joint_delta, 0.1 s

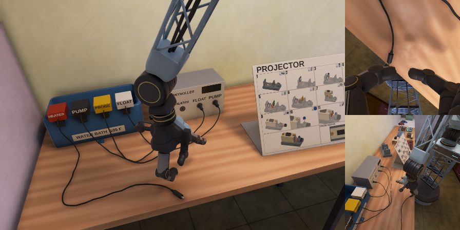R joints -6 44 1 107 -3 37 99, 662 67 80, -13 -3 -99, 0 -100 3, 21, tips 0 -23 158, 30 125 156, 0 21 160, -30 122 159. Torso joints 616. Camera 403 504 617, 42 -71 -56, -88 -47 -7

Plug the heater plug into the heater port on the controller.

R474520490491535490563499t500499500i500500500m500500499r500503497
